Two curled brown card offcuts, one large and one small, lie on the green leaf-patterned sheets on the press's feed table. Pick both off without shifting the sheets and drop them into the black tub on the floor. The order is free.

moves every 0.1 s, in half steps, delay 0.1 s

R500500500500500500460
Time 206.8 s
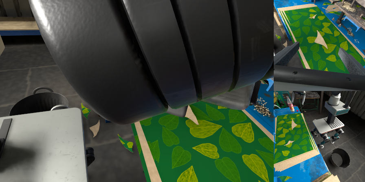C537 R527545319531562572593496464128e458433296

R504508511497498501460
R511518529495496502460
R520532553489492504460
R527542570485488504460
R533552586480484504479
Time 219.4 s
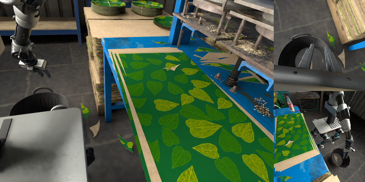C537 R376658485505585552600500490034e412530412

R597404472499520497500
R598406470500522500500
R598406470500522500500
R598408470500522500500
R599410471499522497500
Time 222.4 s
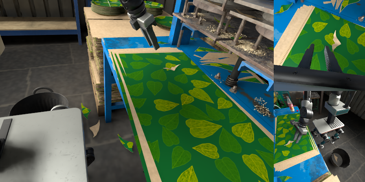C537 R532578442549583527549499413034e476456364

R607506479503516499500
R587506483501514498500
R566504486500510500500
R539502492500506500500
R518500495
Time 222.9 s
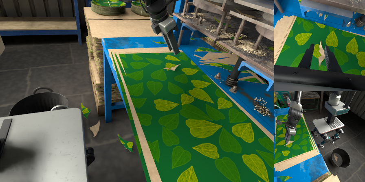C537 R551579438551583522539500408034e482465362

R504500500
hold
hold
R511514505
R524530511
R535546514
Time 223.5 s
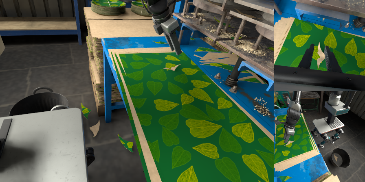C537 R554580438552583522538500408034e483467362

R539550516
R537548515
R529544513
R520538509
R513536506
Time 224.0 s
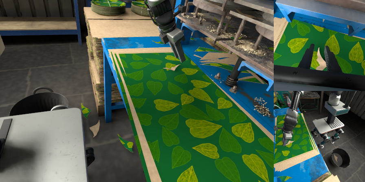C537 R562590441552583521538500408034e486480365

R507534503
R504532502
R500522500
hold
R500502500
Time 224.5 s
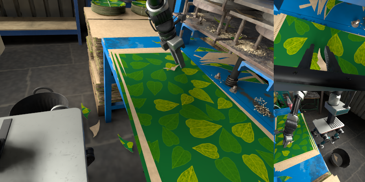C537 R563598442552583521538500408034e487487367

R500502500500500500497
hold
R500502500500500500497
hold
R500502500500500500497
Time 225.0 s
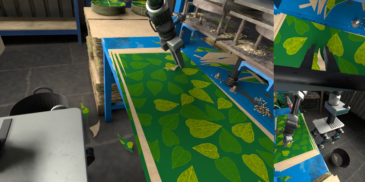C537 R563598442552583522538500408028e487487367

hold
R500502500500500500497
hold
R500502500500500500497
hold
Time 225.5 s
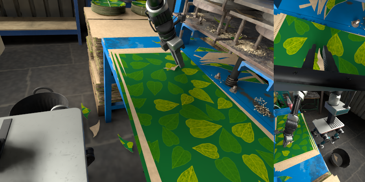C537 R563598441552583522538500408023e487487367

R500502500500500500497
hold
R500502500500500500497
hold
R500502500500500500497
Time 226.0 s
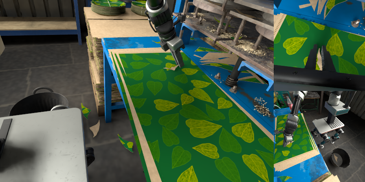C537 R563598441552583522538500408014e487487367

hold
R499502502500500500497
hold
R499502502500500500497
hold
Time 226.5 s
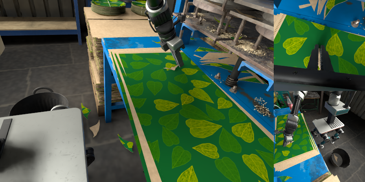C537 R564598441552582522538500408007e487487367

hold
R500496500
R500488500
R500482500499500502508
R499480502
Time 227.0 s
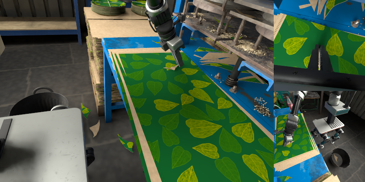C537 R563597441552582522538500408006e487486367

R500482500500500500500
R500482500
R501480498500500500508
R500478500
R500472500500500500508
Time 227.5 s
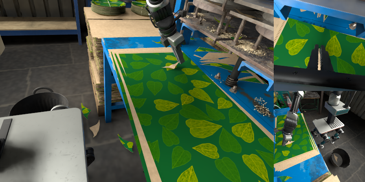C537 R563593442552583522538500408007e487484366

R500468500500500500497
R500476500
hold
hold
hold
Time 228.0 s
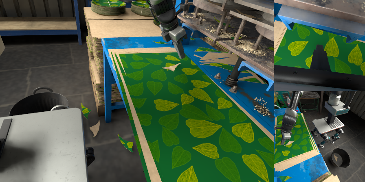C537 R563588441552583521538500408000e486480365

hold
R500500500500500500540
hold
hold
hold
hold
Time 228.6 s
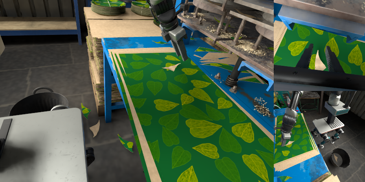C537 R563588441552583521538500408040e486480365

hold
R486490496500494500500
R476484491500488500500
R477492494500484500500
R487512499500484500500
R502532505
R510538507
